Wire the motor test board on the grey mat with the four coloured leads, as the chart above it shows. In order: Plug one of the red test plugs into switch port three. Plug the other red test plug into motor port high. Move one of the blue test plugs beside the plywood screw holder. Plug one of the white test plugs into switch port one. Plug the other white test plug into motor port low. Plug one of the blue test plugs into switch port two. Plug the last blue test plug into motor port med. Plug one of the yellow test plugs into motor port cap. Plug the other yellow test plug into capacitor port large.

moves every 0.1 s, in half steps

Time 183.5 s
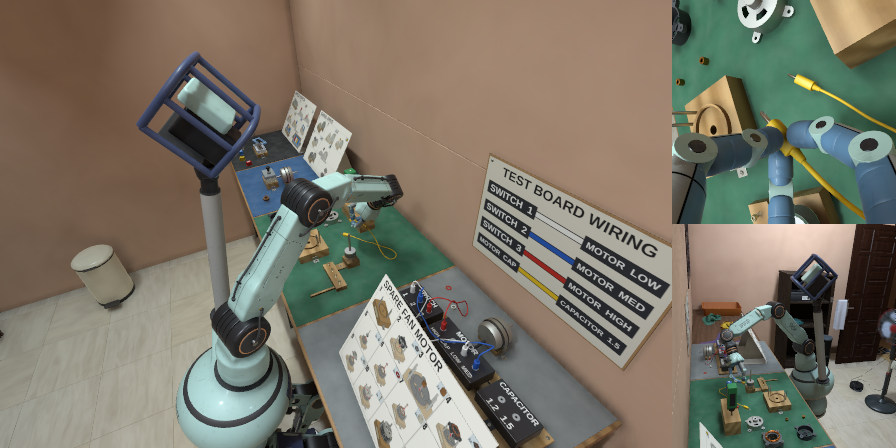C537 R505690512457577547561563452007t500491643i512504644m489504644e471612427

R580440430504550486500
R577450417502550486500
R571458408500550484500
R563462403497550479500
R547466403493550475500
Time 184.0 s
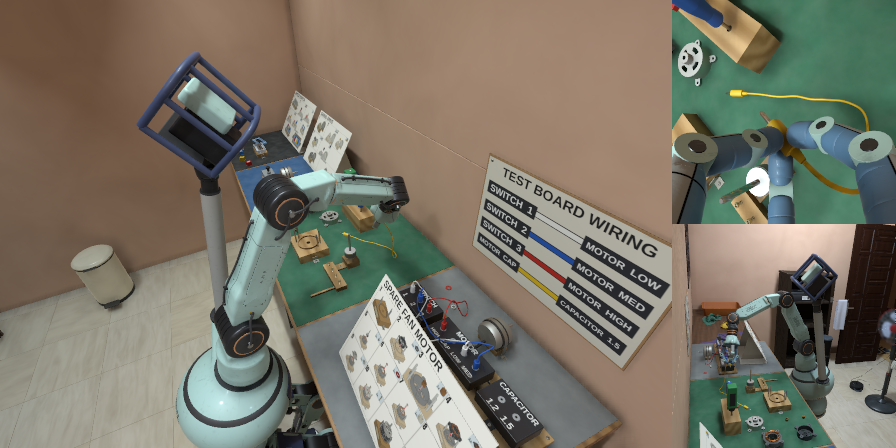C537 R526676489495580560541556428007t500491643i512504644m488504644e459599409

R533470405492550471500m516498492
R519472404486546468500t499500500
R511476401478542471500
R506482406475536475500
R505486414473528478500i485498492
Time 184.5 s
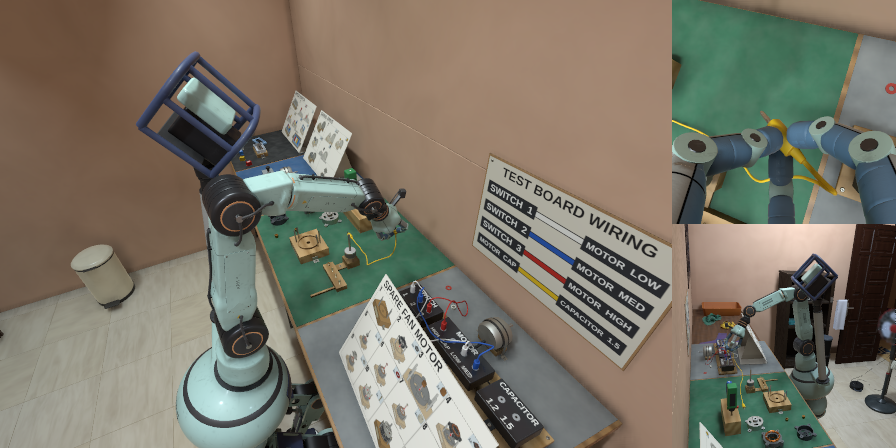C537 R533669462539582542520537409007t500490643i512504644m489504644e437590395

R505494418470524482500
R507500420468524486500
R512506411463526489500m516498491
R519510400459530493500t500499500i484498492
R528514395454532498500
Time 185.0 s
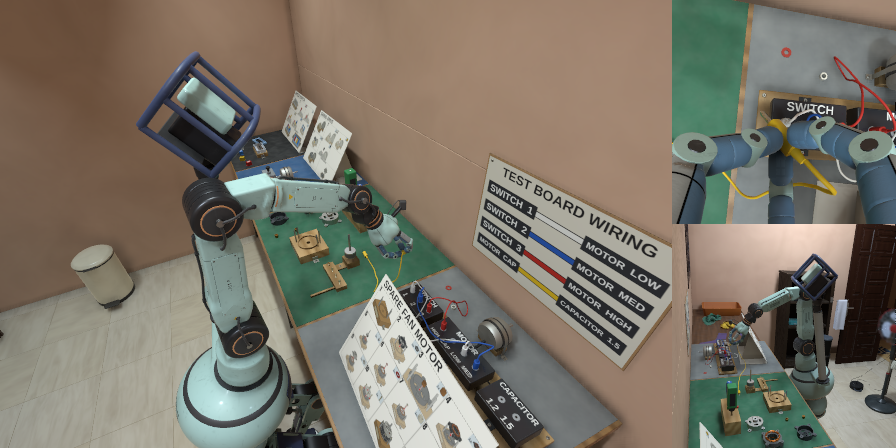C537 R536669437555583506500507400007t500490643i512504644m489504644e430589392

R537516392451534506500
R544516395452534516500t500500501
R548516397454534524500
R554514400460534531500
R557512405463532535500m517499491
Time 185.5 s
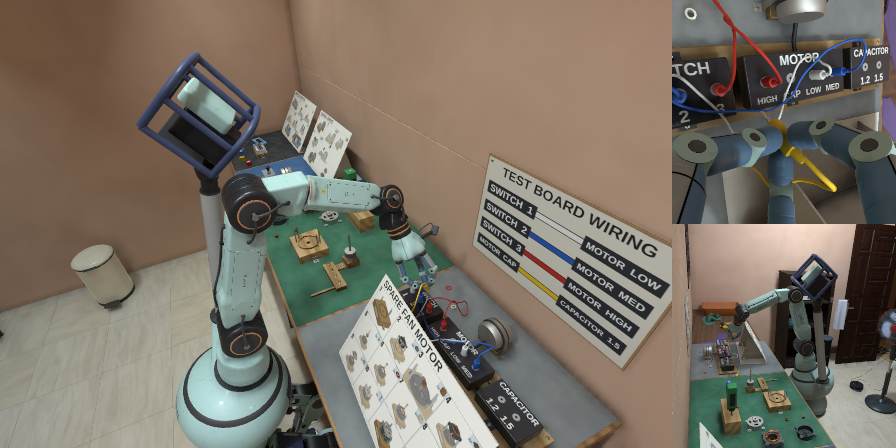C537 R547673407535584457474465410007t500490643i512504644m488504644e449594401

R565522418468532540500
R569538435472532543500
R564570462478530544500t500499500
R552596485482526542500
R534592500488518533500
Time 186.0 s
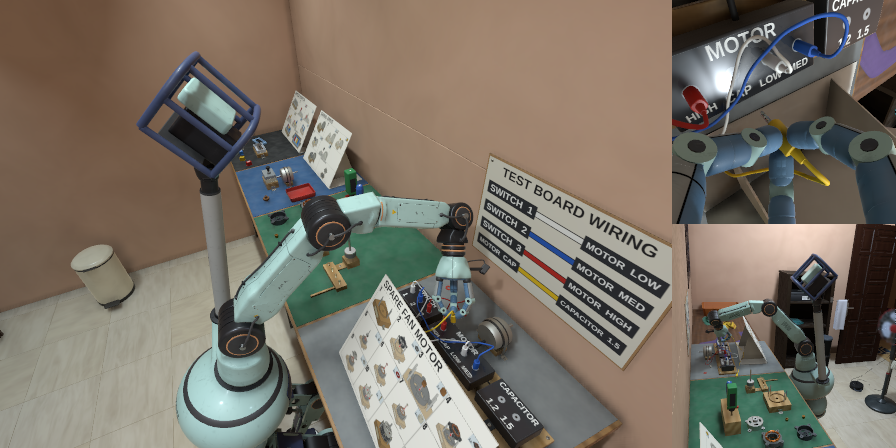C537 R561684392492578438470438427007t500490643i512504644m489504644e488619409

R515572506493510521500m516499492
R503540504496504512500
R500514502
hold
hold
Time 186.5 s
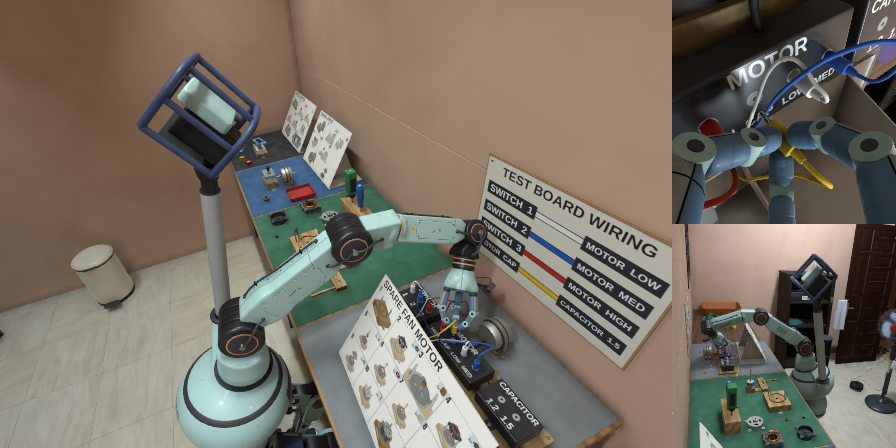C537 R563696392477572435474431432007t500489643i512504644m489504644e496631411

Rm517499491
hold
hold
R502500502
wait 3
R500508500
